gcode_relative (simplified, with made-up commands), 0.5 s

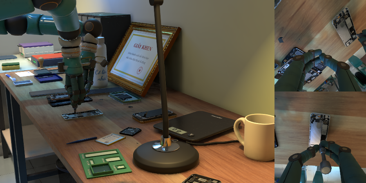R 516 -83 60, 1 0 -100, 11 -99 0, 4, tips 0 -10 145, 12 9 146, -12 13 145. L 580 46 55, -29 -12 -95, -70 -65 29, 0, tips 0 6 145, 12 -4 146, -12 -3 146. Base. Camera 172 -1256 391, 43 87 -25, 90 -45 -2

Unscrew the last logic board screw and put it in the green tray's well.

T1 G91 G1 X0.2 Y-0.1 Z-2.6 A0.0 B0.0 C0.0 S0.0
T1 M100 (thumb) 0.0 1.8 -1.0
T1 M100 (index) 0.0 -2.5 -1.0
T1 M100 (middle) 0.0 -0.9 -1.0
